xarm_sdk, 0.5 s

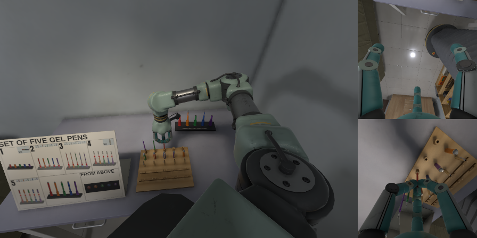R 461 -326 108, 0 0 -100, -77 63 0, 0, tips 0 -8 146, 7 4 146, -6 3 146. L 359 269 369, 0 0 -100, 0 -100 0, 142, tips 0 82 147, 71 -41 147, -71 -41 147. Base. Head -45 42. Camera 85 -59 664, 52 -52 -67, -71 -71 0
right.set_servo_cartesian([460.5, -326.2, 107.5, -179.7, -0.1, -129.2])
right.set_gripper_position(0)
right.move_thumb(0.0, -8.3, 146.1)
right.move_index(7.4, 4.2, 146.0)
right.move_middle(-6.4, 3.4, 146.1)
left.set_servo_cartesian([359.1, 268.6, 369.4, -179.7, -0.1, -0.3])
left.set_gripper_position(850)
left.move_thumb(0.0, 82.0, 146.6)
left.move_index(71.1, -41.0, 146.5)
left.move_middle(-71.1, -41.0, 146.6)
base.move(0.0, 0.0, 0.0)
head.move(-44.9, 42.1)

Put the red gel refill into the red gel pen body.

right.set_servo_cartesian([466.7, -339.2, 174.1, -179.7, -0.2, -129.7])
right.move_thumb(0.0, 1.6, 140.8)
right.move_index(-6.0, -3.5, 137.4)
right.move_middle(5.6, -3.6, 138.4)
left.set_servo_cartesian([359.2, 268.6, 369.4, -179.7, -0.1, -0.2])
